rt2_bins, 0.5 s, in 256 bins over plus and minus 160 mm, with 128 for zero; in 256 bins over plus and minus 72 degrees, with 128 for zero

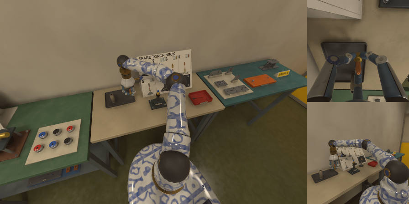R 613 -39 73, 0 -1 -100, -75 66 -1, 13, tips 0 -14 146, 13 7 147, -13 8 146. Base. Camera 8 113 679, 56 -32 -76, -49 -87 0

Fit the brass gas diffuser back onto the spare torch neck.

0 70 63 184 129 128 136 255 128 130 127 125 126 126 132 126 126 128 128 128
